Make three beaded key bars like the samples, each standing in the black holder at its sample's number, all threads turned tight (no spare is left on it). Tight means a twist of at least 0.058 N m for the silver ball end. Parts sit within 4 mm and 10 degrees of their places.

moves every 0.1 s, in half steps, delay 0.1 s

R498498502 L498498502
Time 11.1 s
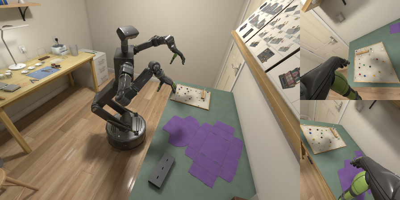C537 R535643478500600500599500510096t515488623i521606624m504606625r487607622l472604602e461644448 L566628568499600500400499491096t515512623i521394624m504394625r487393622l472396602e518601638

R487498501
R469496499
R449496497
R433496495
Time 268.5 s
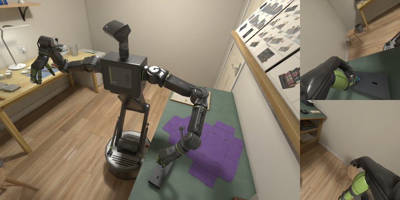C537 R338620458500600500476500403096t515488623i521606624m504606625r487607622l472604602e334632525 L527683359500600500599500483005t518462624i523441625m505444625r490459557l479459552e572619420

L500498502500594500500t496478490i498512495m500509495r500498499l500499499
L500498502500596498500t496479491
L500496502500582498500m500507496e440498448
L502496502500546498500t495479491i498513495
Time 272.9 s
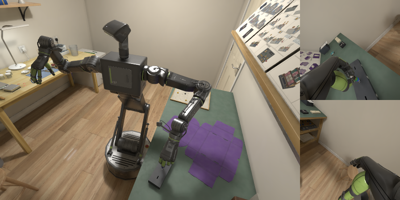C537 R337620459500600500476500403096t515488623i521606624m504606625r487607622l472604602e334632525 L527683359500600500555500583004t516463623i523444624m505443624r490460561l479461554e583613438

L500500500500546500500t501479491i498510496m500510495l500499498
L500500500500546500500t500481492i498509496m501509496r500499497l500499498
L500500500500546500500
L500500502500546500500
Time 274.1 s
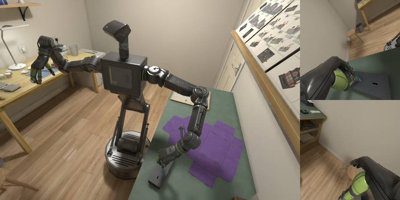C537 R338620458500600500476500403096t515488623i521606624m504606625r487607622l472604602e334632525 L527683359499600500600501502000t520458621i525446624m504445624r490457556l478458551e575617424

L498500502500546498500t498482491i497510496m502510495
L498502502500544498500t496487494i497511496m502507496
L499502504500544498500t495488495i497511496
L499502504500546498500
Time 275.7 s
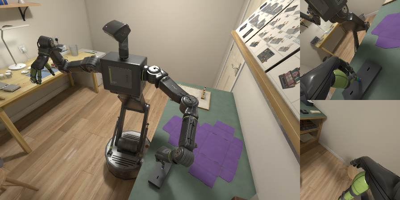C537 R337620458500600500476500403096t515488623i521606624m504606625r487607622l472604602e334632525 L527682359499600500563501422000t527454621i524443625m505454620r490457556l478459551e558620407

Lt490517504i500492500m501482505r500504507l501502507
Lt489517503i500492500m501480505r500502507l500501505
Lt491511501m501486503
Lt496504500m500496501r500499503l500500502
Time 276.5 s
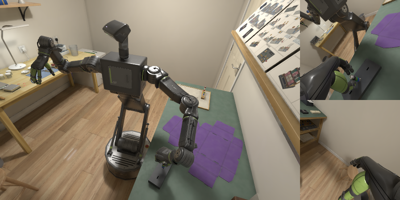C537 R337620458500600500476500403096t515488623i521606624m504606625r487607622l472604602e334632525 L527683359500600500563500422023t514473625i524435626m506434625r490460566l479461559e558620407

L502478500
L500458502
L500444502
L502440502
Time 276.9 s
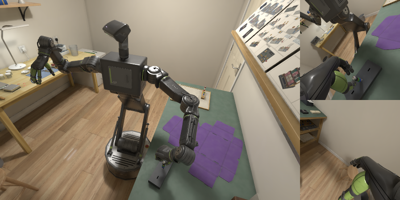C537 R337620458500600500476500403096t515488623i521606624m504606625r487607622l472604602e334632525 L527676359500600500563500422023t514472625i524435626m506434625r490460566l479461559e559617407

L502452502
L502468502
Le502488502
L500494502
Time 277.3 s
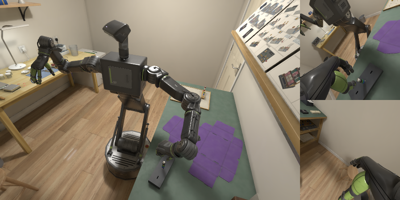C537 R337620458500600500476500403096t515488623i521606624m504606625r487607622l472604602e334632525 L527668359500600500563500422023t514472625i524435626m506434625r490460566l479461559e560614407

hold
hold
B500500501
B497501509
B493502525
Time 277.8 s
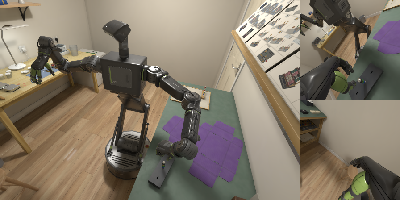C537 R338620457500600500477500403096t515488623i521606624m504606625r487607622l472604602e334632525 L528669360500600501564500423023t514472625i524435626m506434625r490460566l479461559e560614409

B488502542
B485503556
B482504564
B481504567
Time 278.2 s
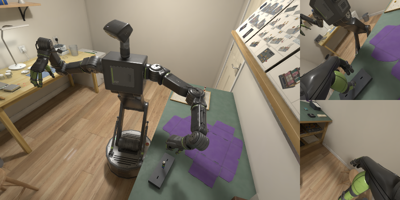C537 R345620447500600500489500401096t515488623i521606624m504606625r487607622l472604602e333633511 L547668374500600500573500432023t514472625i524435626m506434625r490460566l479461559e575614431

B481503565
L500498500 B484503558
B488502544
B492502528
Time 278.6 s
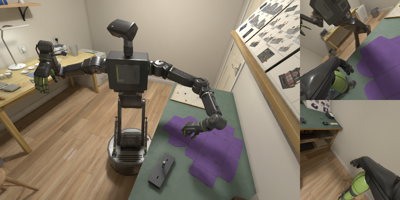C537 R360620434500600500509500400096t515488623i521606624m504606625r487607622l472604602e335632495 L572668401500600500585500447023t514472625i524435626m506434625r490460566l479461559e586614457

B496501513
B497502512
B495504525
B490507543
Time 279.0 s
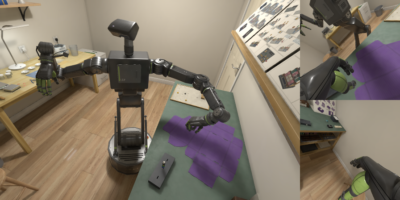C537 R363620430500600500513500401096t515488623i521606624m504606625r487607622l472604602e336632490 L576668407500600500587500451023t514472625i524435626m506434625r490460566l479461559e590614466

B486509557
B484510564
B483510567
B484510564
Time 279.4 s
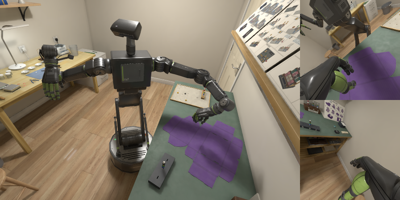C537 R381620421500600500530499404096t515488623i521606624m504606625r487607622l472604602e344632474 L595668434500600500594500466023t514472625i524435626m506434625r490460566l479461559e598614497

B486509556
B489507543
B493504527
B498501512
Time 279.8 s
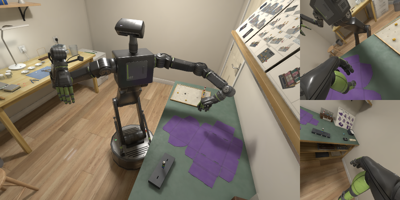C537 R398620415500600500544500410096t515488623i521606624m504606625r487607622l472604602e352632464 L607668462500600500598500481023t514472625i524435626m506434625r490460566l479461559e601614519

B498502512
B496506526
B492510545
B490513557
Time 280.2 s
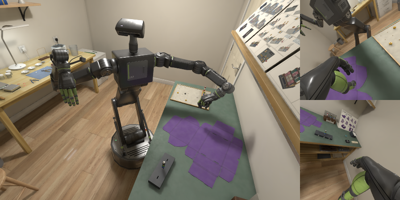C537 R407621411501600500551500414096t515488623i521606624m504606625r487607622l472604602e358632458 L612668473500600501599500489023t514472625i524435626m506434625r490460566l479461559e601614532

B488515565
B488516567
B488514564
B490512555
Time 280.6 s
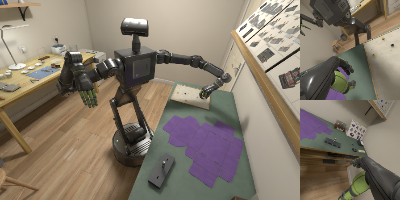C537 R430620410500600500565500424096t515488623i521606624m504606625r487607622l472604602e375632445 L622668507500600500600500506023t514472625i524435626m506434625r490460566l479461559e600614564

B492509544
B495506527
hold
hold
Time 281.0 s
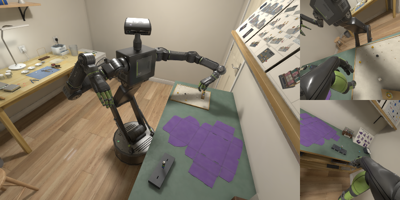C537 R444620411500600500573500432096t515488623i521606624m504606625r487607622l472604602e384632440 L624668528500600500599500517023t514472625i524435626m506434625r490460566l479461559e597614579

hold
hold
hold
hold
